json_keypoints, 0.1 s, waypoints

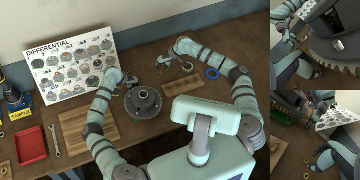R 638 -156 45, 0 0 -100, 41 91 0, 14, tips 12 21 104, 13 57 106, 5 37 62. L 597 25 12, 0 0 -100, -8 100 0, 2, tips 13 -29 104, 14 -50 105, 6 -37 59. Base. Camera -86 269 1180, 49 -18 -85, -37 -93 -1
{"right": {"points": [638.6, -156.0, 165.1, 631.7, -170.9, 45.1, 645.3, -140.2, 45.2], "thumb": [12.3, 20.8, 104.1], "index": [12.9, 57.2, 105.6], "middle": [5.1, 36.8, 62.2]}, "left": {"points": [597.6, 25.2, 132.5, 596.1, 36.1, 12.5, 597.9, 14.1, 12.5], "thumb": [13.0, -28.7, 104.1], "index": [13.5, -49.7, 105.3], "middle": [5.7, -37.0, 58.5]}, "base": [0.0, 0.0, 0.000]}

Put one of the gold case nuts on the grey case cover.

{"right": {"points": [638.9, -156.6, 165.2, 632.0, -171.5, 45.1, 645.7, -140.5, 45.2], "thumb": [12.1, 20.7, 104.7], "index": [12.4, 57.8, 105.8], "middle": [5.2, 36.8, 62.6]}, "left": {"points": [598.7, 25.4, 132.7, 596.9, 35.1, 12.7, 598.4, 15.1, 12.8], "thumb": [13.8, -36.9, 101.3], "index": [14.3, -41.6, 103.1], "middle": [5.7, -37.1, 56.7]}, "base": [0.0, 0.1, 0.000]}
